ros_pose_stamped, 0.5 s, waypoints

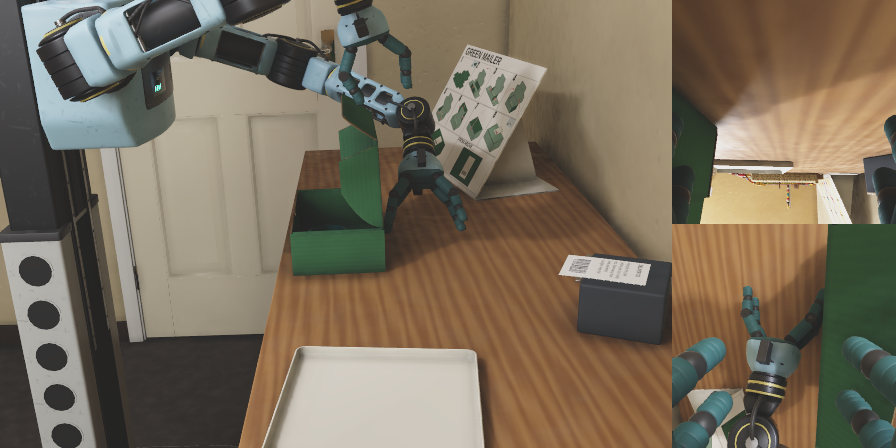R 498 -15 293, 28 0 -96, -96 -2 -29, 66, tips 19 -41 131, 19 41 131, -19 41 131, -19 -41 131. L 568 -11 50, 1 -74 -67, 100 1 0, 112, tips 18 66 131, 19 -66 131, -19 -65 131, -19 66 131. Base. Camera 460 -1335 534, -4 94 -34, 100 2 -5
right_pose: {position: {x: 0.4977, y: -0.0145, z: 0.2931}, orientation: {x: -0.706, y: 0.694, z: -0.102, w: 0.102}}
right_gripper: {position: 0.0665}
right_thumb: {thumb_x: 0.0187, thumb_y: -0.0413, thumb_z: 0.1311}
right_index: {index_x: 0.0186, index_y: 0.0414, index_z: 0.1310}
right_middle: {middle_x: -0.0186, middle_y: 0.0410, middle_z: 0.1313}
right_ring: {ring_x: -0.0186, ring_y: -0.0410, ring_z: 0.1308}
left_pose: {position: {x: 0.5676, y: -0.0113, z: 0.0502}, orientation: {x: 0.641, y: 0.651, z: -0.287, w: 0.288}}
left_gripper: {position: 0.1117}
left_thumb: {thumb_x: 0.0182, thumb_y: 0.0663, thumb_z: 0.1311}
left_index: {index_x: 0.0186, index_y: -0.0663, index_z: 0.1308}
left_middle: {middle_x: -0.0186, middle_y: -0.0654, middle_z: 0.1313}
left_ring: {ring_x: -0.0186, ring_y: 0.0656, ring_z: 0.1311}
base: {forward: 0.0000, left: 0.0000, turn_left: 0.000}

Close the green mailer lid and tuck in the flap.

right_pose: {position: {x: 0.4756, y: -0.0144, z: 0.2769}, orientation: {x: -0.705, y: 0.694, z: -0.102, w: 0.103}}
right_gripper: {position: 0.0666}
right_thumb: {thumb_x: 0.0187, thumb_y: -0.0415, thumb_z: 0.1311}
right_index: {index_x: 0.0186, index_y: 0.0417, index_z: 0.1306}
right_middle: {middle_x: -0.0186, middle_y: 0.0415, middle_z: 0.1305}
right_ring: {ring_x: -0.0186, ring_y: -0.0414, ring_z: 0.1309}
left_pose: {position: {x: 0.5649, y: -0.0100, z: 0.0503}, orientation: {x: 0.640, y: 0.653, z: -0.282, w: 0.290}}
left_thumb: {thumb_x: 0.0186, thumb_y: 0.0656, thumb_z: 0.1314}
left_index: {index_x: 0.0186, index_y: -0.0660, index_z: 0.1309}
left_middle: {middle_x: -0.0186, middle_y: -0.0660, middle_z: 0.1314}
left_ring: {ring_x: -0.0186, ring_y: 0.0661, ring_z: 0.1312}
